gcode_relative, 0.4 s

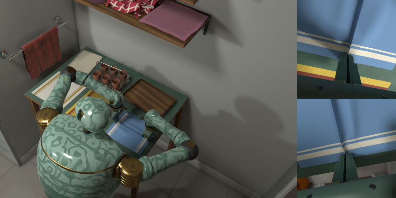R 475 -131 19, -1 0 -100, 100 2 -1, 2. L 472 113 18, 0 0 -100, -100 -2 0, 2. Base. Camera -390 -538 1455, 59 30 -75, 53 -84 8

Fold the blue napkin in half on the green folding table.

T1 G91 G1 X-16.2 Y-0.8 Z42.2 A0.0 B-0.6 C-0.3 S0.9
T2 G91 G1 X-17.1 Y-0.4 Z43.0 A0.1 B0.1 C-0.6 S2.0
